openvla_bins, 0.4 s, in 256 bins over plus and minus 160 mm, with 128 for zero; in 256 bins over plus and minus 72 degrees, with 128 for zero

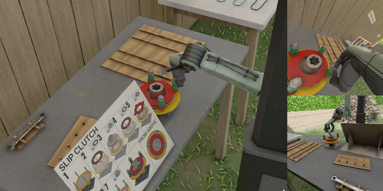R 129 -57 1510, 5 67 74, -19 -72 67, 2, tips 23 41 128, 24 69 131, 8 54 75, -14 52 67. Base. Camera 1149, -6 -72 -69

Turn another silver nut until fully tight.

126 128 128 127 121 121 5 122 106 141 124 148 140 128 128 128 128 128 128 128 128 128
